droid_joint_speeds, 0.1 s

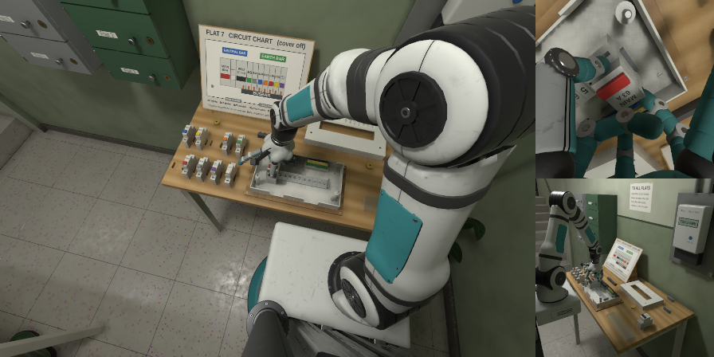R joints -36 17 127 9 33 28, 396 269 76, 1 11 -99, 100 1 1, 38, tips 0 -38 147, 111 -36 130, 12 18 147, -12 18 147, 20 7 93. Torso joints 685. Base. Camera 1 201 760, 43 10 -90, 23 -97 0

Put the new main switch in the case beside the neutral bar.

[-0.01, 0.11, -0.03, 0.01, -0.07, -0.01, 0.85, 0.000, 0.000, 0.000, 0.000, 0.000, 0.000, 0.000, 0.000, 0.000, 0.001, -0.010, -0.002, 0.000, 0.000, 0.000, -0.001, 0.000, 0.000, 0.00]
